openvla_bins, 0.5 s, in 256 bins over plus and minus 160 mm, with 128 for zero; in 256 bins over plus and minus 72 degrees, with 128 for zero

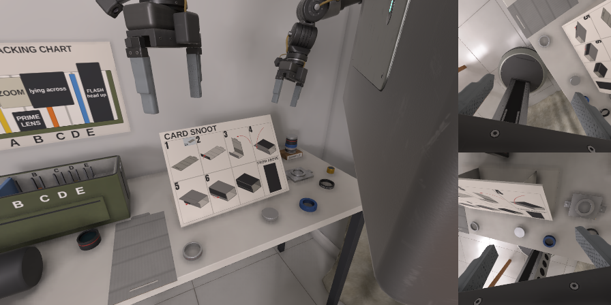R 196 -179 745, -20 94 26, 71 -4 70, 110. L -87 -91 349, 3 90 43, 40 -40 82, 110. Base. Camera 492, -3 -90 -43

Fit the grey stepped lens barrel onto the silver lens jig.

101 173 121 122 120 124 255 128 128 128 128 128 128 255 128 128 128
